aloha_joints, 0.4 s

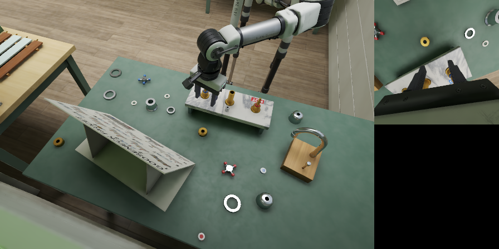R joints -37 107 95 80 72 88 -33, 825 -42 142, -1 -1 -100, -17 -98 1, 54. Torso joints 590. Base. Camera 1284 115 719, -48 -24 -84, -44 90 0
[-0.641, 1.860, 1.664, 1.404, 1.260, 1.528, -0.569, 0.49, 0.590, 0.000, 0.000, 0.000]

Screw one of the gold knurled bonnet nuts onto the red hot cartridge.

[-0.557, 1.759, 1.770, 1.210, 1.320, 1.449, -0.744, 0.49, 0.590, 0.000, 0.000, 0.000]
